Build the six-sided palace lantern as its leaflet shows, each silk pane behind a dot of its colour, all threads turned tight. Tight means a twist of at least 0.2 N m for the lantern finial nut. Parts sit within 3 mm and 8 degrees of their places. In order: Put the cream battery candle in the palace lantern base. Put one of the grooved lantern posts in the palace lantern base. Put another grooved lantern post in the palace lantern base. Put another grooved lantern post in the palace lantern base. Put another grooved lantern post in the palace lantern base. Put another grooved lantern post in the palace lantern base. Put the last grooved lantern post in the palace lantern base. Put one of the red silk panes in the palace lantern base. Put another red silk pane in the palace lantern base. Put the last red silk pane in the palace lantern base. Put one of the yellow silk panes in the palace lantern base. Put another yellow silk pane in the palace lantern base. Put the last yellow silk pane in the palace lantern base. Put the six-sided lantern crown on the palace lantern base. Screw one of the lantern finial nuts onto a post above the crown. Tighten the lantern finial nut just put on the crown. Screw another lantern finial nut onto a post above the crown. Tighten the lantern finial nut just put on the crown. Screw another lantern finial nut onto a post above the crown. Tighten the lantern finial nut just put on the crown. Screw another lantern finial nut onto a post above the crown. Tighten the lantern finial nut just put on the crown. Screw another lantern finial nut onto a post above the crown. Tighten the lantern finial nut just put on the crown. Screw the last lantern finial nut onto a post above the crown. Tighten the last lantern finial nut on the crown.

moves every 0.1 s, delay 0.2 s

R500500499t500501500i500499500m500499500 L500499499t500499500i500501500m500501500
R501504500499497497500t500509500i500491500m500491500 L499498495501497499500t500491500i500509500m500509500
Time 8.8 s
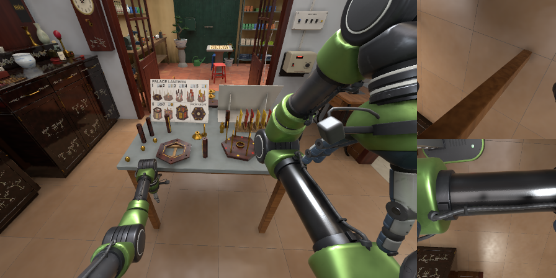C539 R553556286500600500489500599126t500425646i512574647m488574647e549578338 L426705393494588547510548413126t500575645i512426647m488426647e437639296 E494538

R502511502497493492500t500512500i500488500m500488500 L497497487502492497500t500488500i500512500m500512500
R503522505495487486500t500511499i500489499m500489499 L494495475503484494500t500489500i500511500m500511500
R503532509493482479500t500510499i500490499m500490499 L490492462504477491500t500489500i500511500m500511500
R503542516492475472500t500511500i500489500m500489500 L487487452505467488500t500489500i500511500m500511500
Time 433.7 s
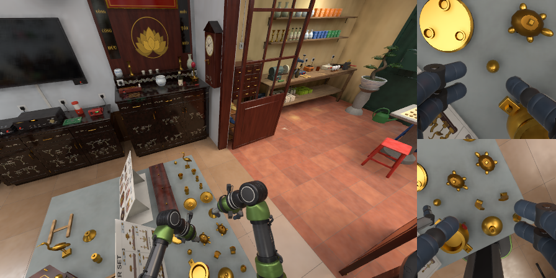C538 R520675337500599517600500502053t500464645i512535646m488534646e552664255 L474725331497599511599505485038t500528646i512473646m488473647e446664242 E494538

L500535493494486497500
L500535496
L500531498
L500527499
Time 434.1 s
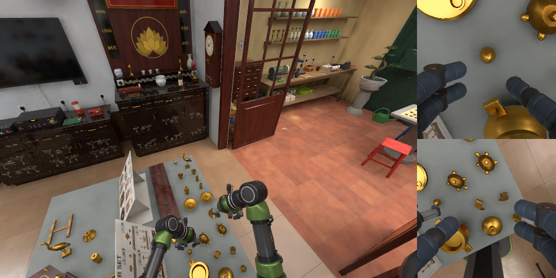C538 R520675337500599517600500502053t500464645i512535646m488534646e552664255 L474738328500600500600500506038t500528646i512473646m488473647e446664243 E494538

L500517500
hold
hold
hold
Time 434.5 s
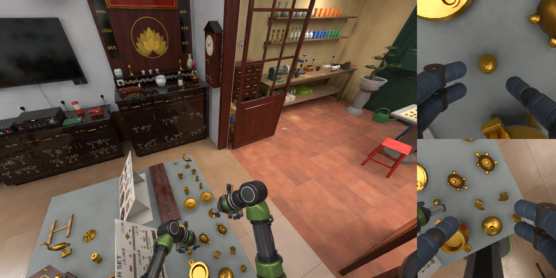C538 R520675337500599517600500502053t500464645i512535646m488534646e552664255 L474745328500600500600500506038t500528646i512473646m488473647e446664245 E494538

L501507498
L502515499
L502522499
L501523500
L501521499500500499500
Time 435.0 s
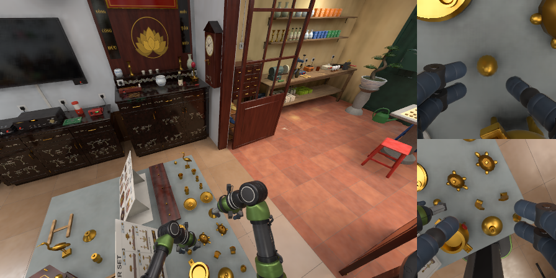C538 R520675337500599517600500502053t500464645i512535646m488534646e552664255 L475747328500600500600500506038t500528646i512473646m488473647e446664246 E494538

L500517499
L500511498
L500505499
hold
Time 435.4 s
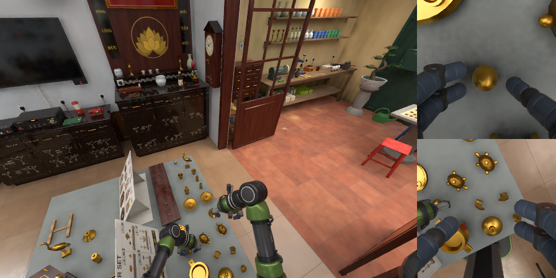C538 R520675337500599517600500502053t500464645i512535646m488534646e552664255 L475756328500600500600500506038t500528646i512473646m488473647e446663249 E494538

hold
hold
Lt500495500i500504500m500505500
hold
Lt500495500i500504500m500505500
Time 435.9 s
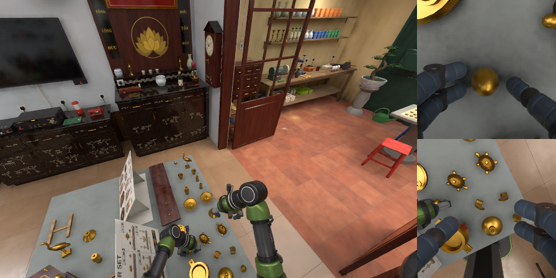C538 R520675337500599517600500502053t500464645i512535646m488534646e552664255 L475756328501600500600499506037t500528646i512473646m488473647e446663250 E494538

Lt500495500i500504500m500505500
Lt500495500i500504500m500505500
Lt500495500i500504500m500505500
Lt500495500i500504500m500505500
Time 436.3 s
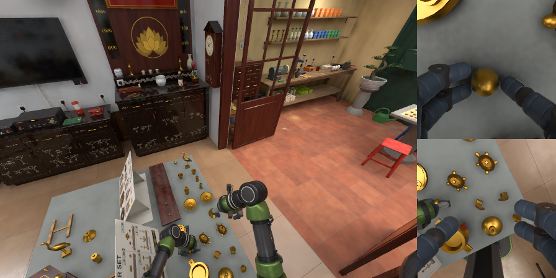C538 R520675337500599517600500502053t500464645i512535646m488534646e552664255 L475756328501600500600499506027t500522646i512477646m488479647e447663250 E494538

Lt500497500i500504500m500505500
Lt500500499i500501501m500500499
Lt500496498i500501499m500503498
Lt500492497i500504498m500505498
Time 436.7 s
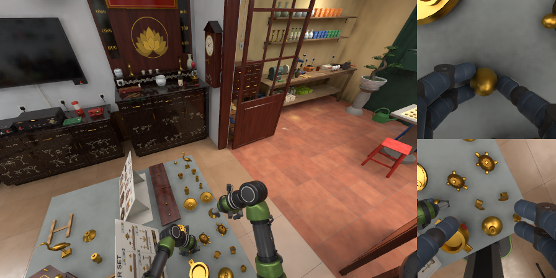C538 R520675337500599517600500502053t500464645i512535646m488534646e552664255 L475756328501600500600499506019t500518646i512481647m488483647e447663250 E494538

Lt500490497i500506498m500507498
hold
Li500506498
Lm500508498
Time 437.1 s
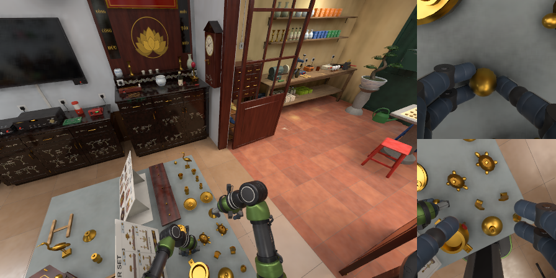C538 R520675337500599517600500502053t500464645i512535646m488534646e552664255 L475756328501600500600499506017t500516645i512481646m488483646e447663250 E494538

hold
hold
L500489499
L500478499
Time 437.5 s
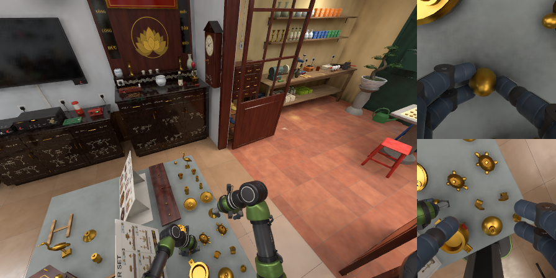C538 R520675337500599517600500502053t500464645i512535646m488534646e552664255 L475756328501600500600499506017t500516645i512481646m488483647e447663250 E494538

L500464499
L500455499
L500445499
L500439499
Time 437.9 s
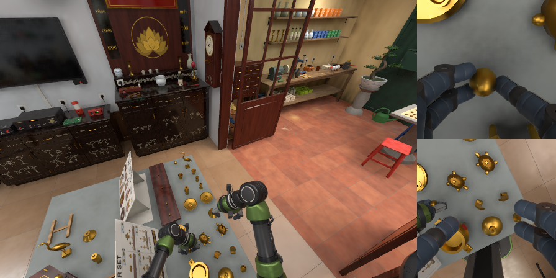C538 R520675337500599517600500502053t500464645i512535646m488534646e552664255 L475748328501600500600499506017t500516645i512481646m488483647e446663247 E494538

L500436499
L500439499
L500450499
L500463499
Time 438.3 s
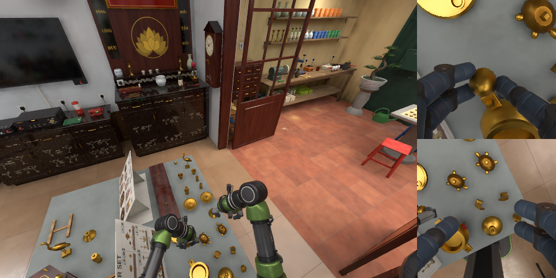C538 R520675337500599517600500502053t500464645i512535646m488534646e552664255 L475727328501600501600499506017t500516645i512481646m488483647e445664242 E494538

L500479499
hold
L500497499
hold
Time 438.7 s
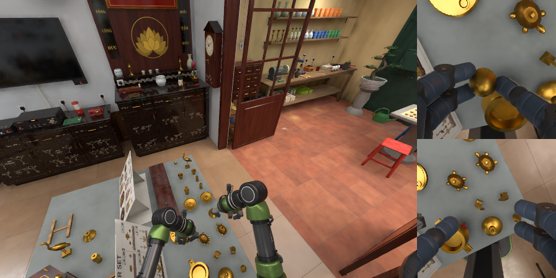C538 R520675337500599517600500502053t500464645i512535646m488534646e552664255 L475715328501600500600499506017t500516645i512481646m488483647e445664241 E494538

hold
B498497500
B493491500
B489485500
B491487500
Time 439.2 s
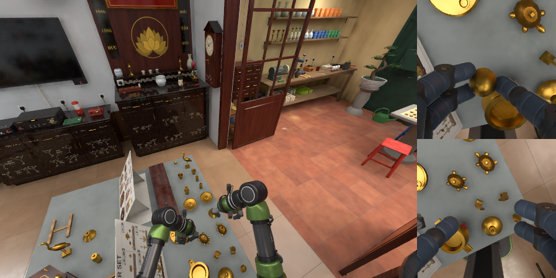C539 R521675337500599517600500502053t500464645i512535646m488534646e554664254 L475715328501600500600499506017t500516645i512481646m488483647e447664240 E494538

hold
hold
hold
hold
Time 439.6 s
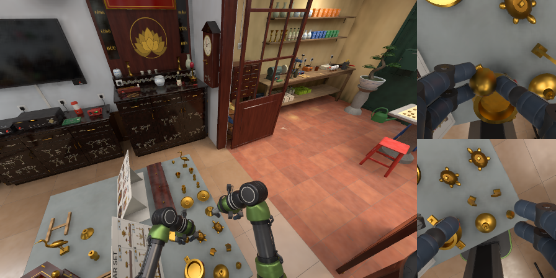C538 R519675338499599517600500502053t500464645i512535646m488534646e550664257 L474715328500600500600500506017t500516645i512481646m488483647e443664242 E494538

Lt500493498i500507498m500508497
hold
hold
hold
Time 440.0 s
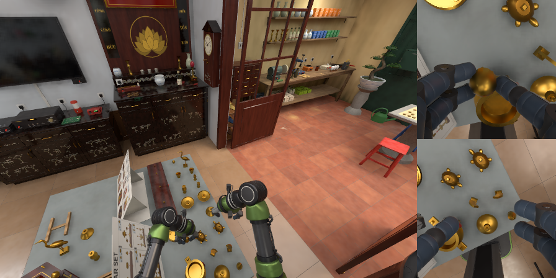C539 R521675337500599517600499502053t500464645i512535646m488534646e553664255 L476715328501600500600499506017t500516645i512481646m488483647e447664240 E494538

hold
hold
hold
hold
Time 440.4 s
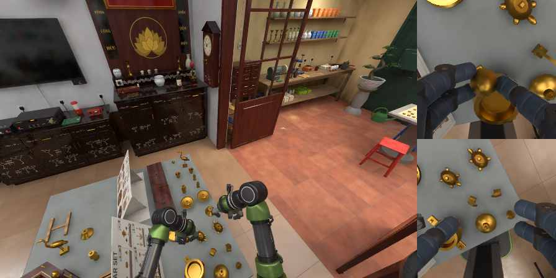C538 R520675338500599517600500502053t500464645i512535646m488534646e551664256 L475715328500600500600500506017t500517645i512482646m488484646e445664242 E494538

E501501
E516507
E545519
E578533
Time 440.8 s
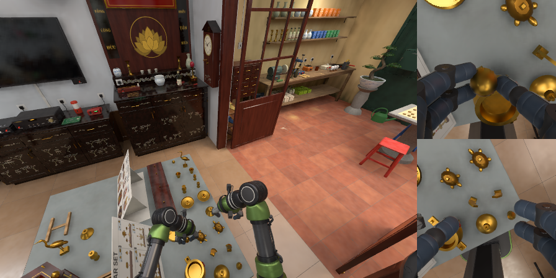C539 R521675337500599517600500502053t500464645i512535646m488534646e552664255 L475715328501600500600499506017t500517645i512482646m488484646e446664241 E494538

E602544
E608547
E594540
E562527
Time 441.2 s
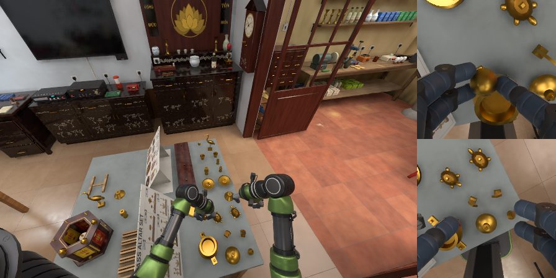C546 R554672327505599516595500470053t500464645i512535646m488534646e558661239 L508712332501600500597499474017t500517645i512482646m488484646e453661259 E512546

hold
hold
hold
hold
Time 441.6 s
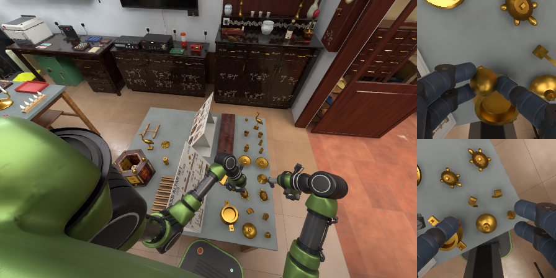C553 R578669310509599514584500446053t500464645i512535646m488534646e559658224 L536710328501600500586499449017t500517645i512482646m488484646e463659272 E528552

hold
hold
L490493505500496500500
L479485511500491501500
L464475519500484501500
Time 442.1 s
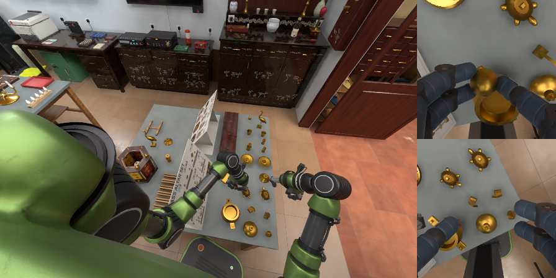C553 R579669310509599514584500445053t500464645i512535646m488534646e559658224 L536709328500600500586499449017t500517645i512482646m488484646e463658272 E528553

L452468524500478502500
L444464528500475502500
L441461529500474502500
L440462530501473502500
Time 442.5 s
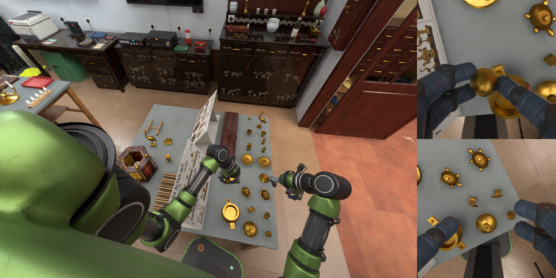C553 R579669310509599514584500445053t500464645i512535646m488534646e559658224 L521699336499600499596500470017t500517645i512482646m488484646e459659269 E528553

L440462531501472502500
L439464531501472502500
L437466531501472502500
L435470531502472502500
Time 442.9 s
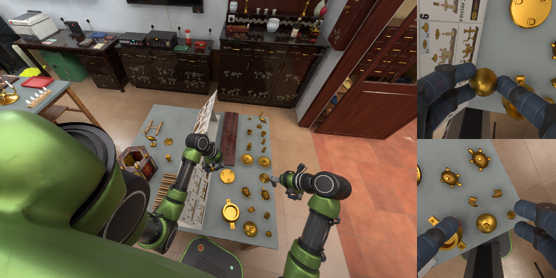C553 R579669310509599514584500445053t500464645i512535646m488534646e559658224 L501686347499600500600501503017t500517645i512482646m488484646e458659269 E528553

L434475532502471502500
L432482532501471502500
L431489533501470501500
L429498532501470501500
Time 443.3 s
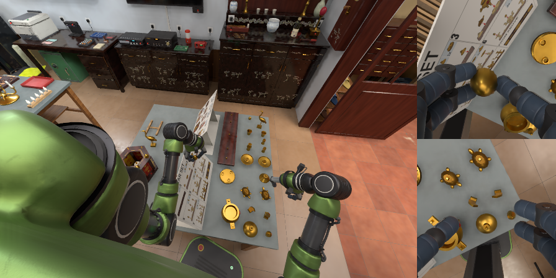C553 R579669310509599514584500445053t500464645i512535646m488534646e559658224 L481678357498600500595502532017t500517645i512482646m488484646e458659272 E528553

L429504532501471501500
L430511531500471501500
L431515531500472500500
L431519530501472500500
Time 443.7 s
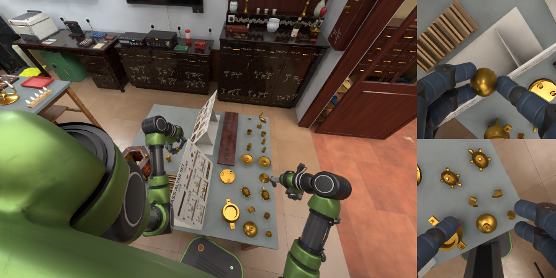C553 R579669310509599514584500445053t500464645i512535646m488534646e559658224 L457678368498600500577502563017t500517645i512482646m488484646e456658279 E528553

L431521530501472500500
L431523529501472500500
L432523529501473500500
L432524529501473500500
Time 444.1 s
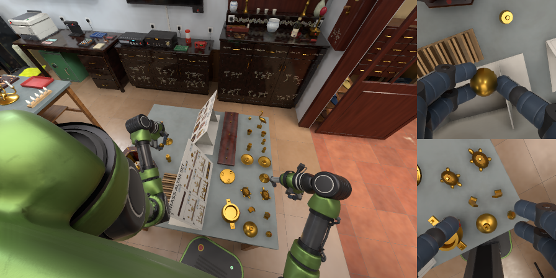C553 R579669310510599514584500445053t500464645i512535646m488534646e559658224 L430685380499600499548502588017t500517645i512482646m488484646e450656288 E528553

L433525529502474500500
L436527527502475501500
L443528523502477501500
L460528516501483501500
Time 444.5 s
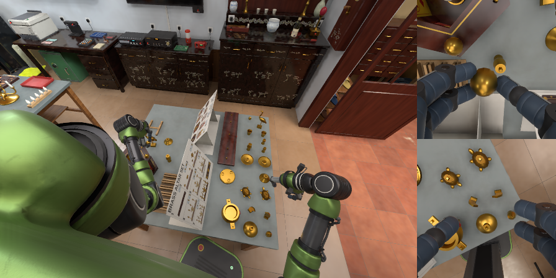C553 R579669309510599514584500445053t500464645i512535646m488534646e559658224 L410693389501600499522501597017t500517645i512482646m488484646e444653295 E528553

L478526508
L492518502
L499508500501499501500
L501501499
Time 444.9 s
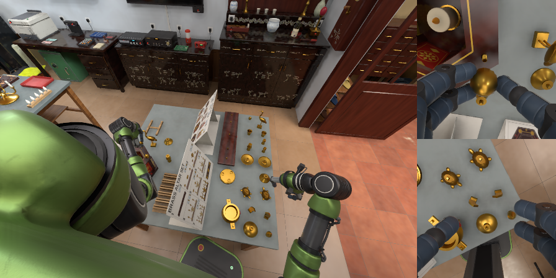C553 R579669309510599514584500445053t500464645i512535646m488534646e560658224 L397704395501600500504500600017t500517645i512482646m488484646e438649301 E528553

hold
hold
L500499499
hold
hold
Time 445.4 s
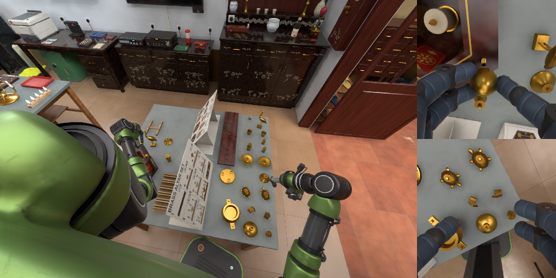C553 R579669309510599514584500445053t500464645i512535646m488534646e559658224 L397705395500600500504500600017t500517645i512482646m488484646e438650301 E528553

L501498498
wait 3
L500499499
L499500499
L497501498
L496502498
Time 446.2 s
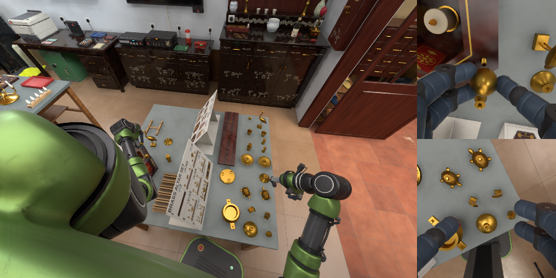C553 R579669309510599514584500445053t500464645i512535646m488534646e559658224 L397705395500600500504500600017t500517645i512482646m488484646e438650301 E528553

L496503498
L497503498
L499504498
L500504498
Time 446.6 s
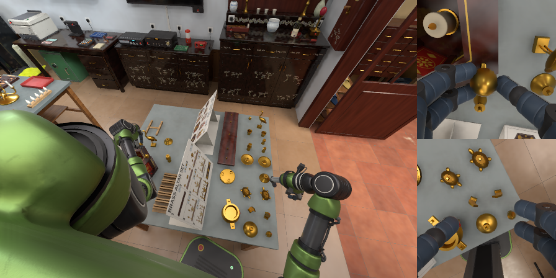C553 R579669309510599514584500445053t500464645i512535646m488534646e559658224 L395706395500600500504500600017t500517645i512482646m488484646e437649302 E528553

L500505498m500506498
L500505499
L500505499
L501505499
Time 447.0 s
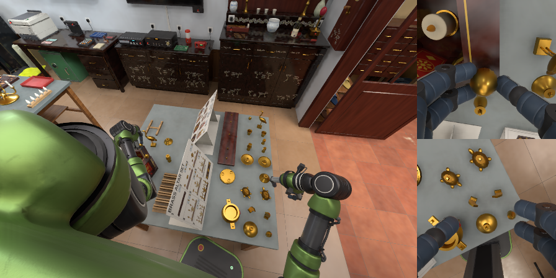C553 R579669309510599514584500445053t500464645i512535646m488534646e559658224 L395708394500600500504500600017t500517645i512482646m488484646e437649301 E528553

L501504498
L501503498
hold
hold
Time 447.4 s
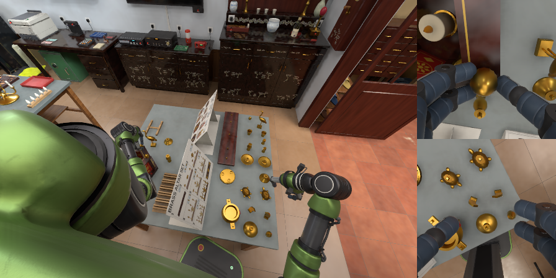C553 R579669309510599514584500445053t500464645i512535646m488534646e559658224 L395710395500600500504500600017t500517646i512482646m488484646e437649302 E528553

L501500499498511500500
L501500499496525501500
L501500499493543502500
L502500498491557504500
L502499498491565506500
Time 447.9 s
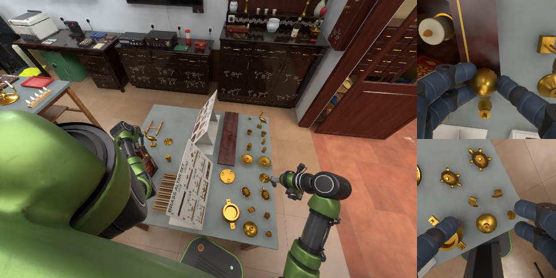C553 R579669310510599514584500445053t500464645i512535646m488534646e559658224 L395710395500600498515502599017t500517646i512482646m488484646e436648304 E528553

L502499498492568507500
L502499497494569507500
L501499496496569507500
L500498496499569505500
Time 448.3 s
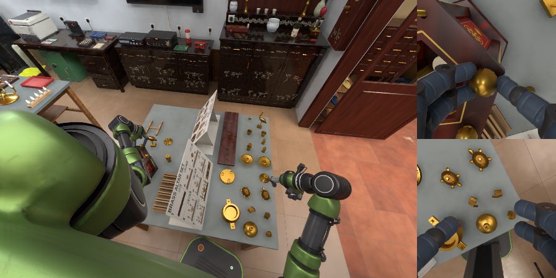C553 R579669309510599514584500445053t500464645i512535646m488534646e559658224 L395710394489599492576514564017t500517645i512482646m488484646e431642313 E528553

L499498496500569503500
L498498496500569501500
L497498497499569501500
L497498498499569501500
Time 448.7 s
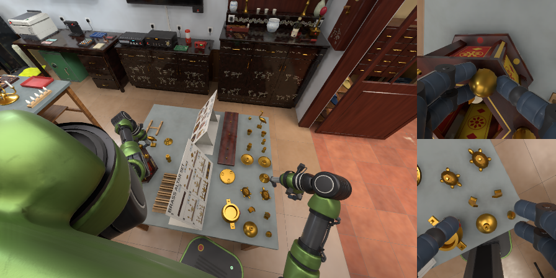C553 R579669309510599514584500445053t500464645i512535646m488534646e559658224 L395710393480598506595521476017t500517645i512482646m488484646e429637319 E528553

L496498498499569501500
L496498499500568501500
L496498500500568501500
L496498501500569501500
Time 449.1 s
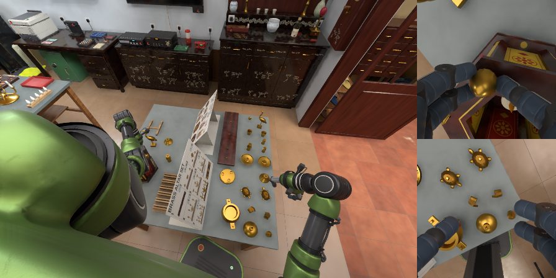C553 R579669309510599514584500445053t500464645i512535646m488534646e559658224 L395711393489598518555521419017t500517646i512482646m488484646e429635322 E528553

L497498501500569501500
L497498502501570502500
L497498502501569502500
L498498503501570502500
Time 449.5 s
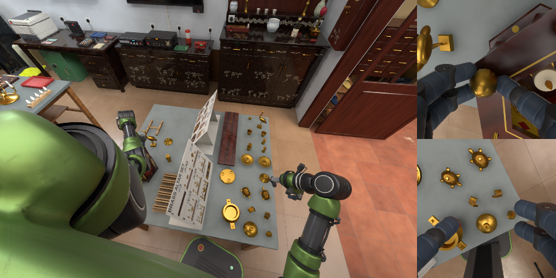C553 R579669309510599514584500445053t500464645i512535646m488534646e559658224 L394711393508598519469521407017t500517646i512482646m488484646e432636322 E528553

L499498503501569501500
L500498503502570501500
L500498503502569501500
L501498503502569501500
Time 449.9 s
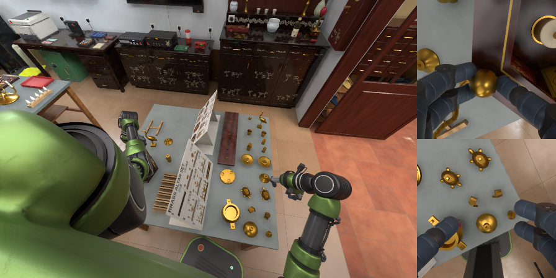C553 R579669309510599514584500445053t500464645i512535646m488534646e559658224 L394711394521598507410522461017t500517646i512482646m488484646e434639318 E528553

L502498503502569501500
L503498502502569501500
L502497502503566501500
L501498501502546501500
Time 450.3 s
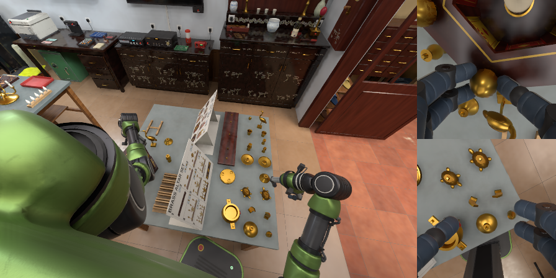C553 R579669309510599514584500445053t500464645i512535646m488534646e560658224 L394711394521597492407522531017t500517646i512482646m488484646e435641315 E528553

L500498500502524500500
hold
hold
hold
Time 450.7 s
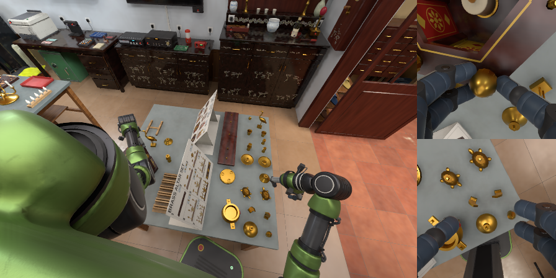C553 R579669309510599514584500445053t500464645i512535646m488534646e559658224 L394711395512598482442521579017t500517646i512482646m488484646e435643313 E528553

L500496499501498500500t500494498i500505498m500505499
L500494499501494500500t500498499i500502499m500502499
L500494498501485500500t500501500i500499500m500499500
L499495498500473500500t500502500i500498500m500498500
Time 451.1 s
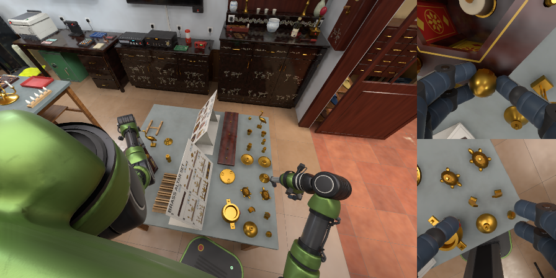C553 R579669309510599514584500445053t500464645i512535646m488534646e559658224 L394710395512598483442521579017t500517646i512482646m488483647e435643312 E528553

L499497496500456500500t500504500i500497500m500498500
L499499496499441500500t500505500i500496500m500497499
L499499496500432500500t500505500i500497500m500496499
L499499497500429500500i500499500
